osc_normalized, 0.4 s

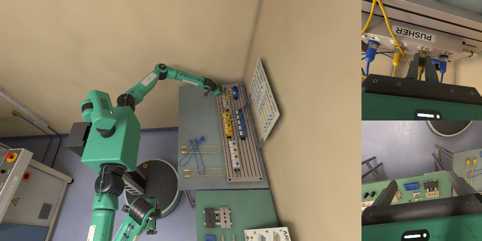R 298 -385 373, 0 0 -100, 0 100 0, 110. L 759 570 77, 71 4 -70, -6 100 0, 14. Base. Camera 527 -484 1298, -10 55 -83, 99 0 -12

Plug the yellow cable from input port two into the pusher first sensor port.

[0.000, 0.000, 0.000, 0.000, 0.000, 0.000, -1.00, -0.018, -0.007, 0.021, 0.013, -0.001, 0.006, 0.50, 0.000, 0.000, 0.000]
